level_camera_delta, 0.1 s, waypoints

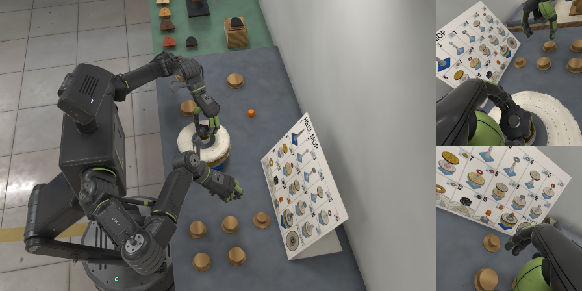R -7 1208 699, 3 100 2, 99 -2 -13, 62, tips 15 8 124, 24 85 125, 6 85 125, -10 41 66, -21 39 59. L -80 1197 969, -16 96 -25, -79 3 61, 46, tips 15 -17 124, 24 -77 126, 8 -79 126, -10 -43 56, -22 -42 51. Base. Camera 2182, -2 80 60, 100 2 0

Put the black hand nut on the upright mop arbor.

R500500500500500500501t500500500i500500500m500500500r500500500l499500499 L499501500500499500510t500504500i500494500m499496500r500503504l500502504 B500500500
